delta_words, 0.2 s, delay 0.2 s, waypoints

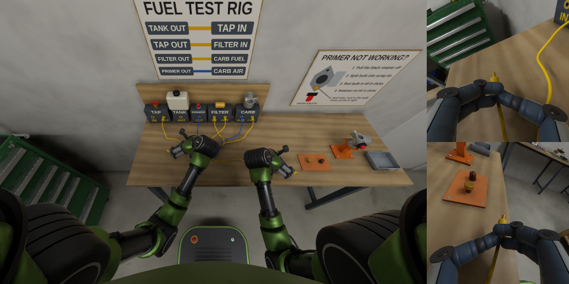R 341 653 287, 82 53 -21, 2 -39 -92, 0, tips 0 -5 128, 12 2 129, -12 10 132. L -196 654 389, -85 53 3, 28 39 88, 0, tips 0 6 128, 12 -1 129, -12 -9 132. Base. Head 0 56. Camera 1558, 0 83 56, 100 0 0

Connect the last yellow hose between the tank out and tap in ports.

R left 1 up 7 tipaway 0t500504497i500498499m500493497 L right 2 up 8 tipaway 0 open 1t500495497i500501499m500507496 B500499500 E502500
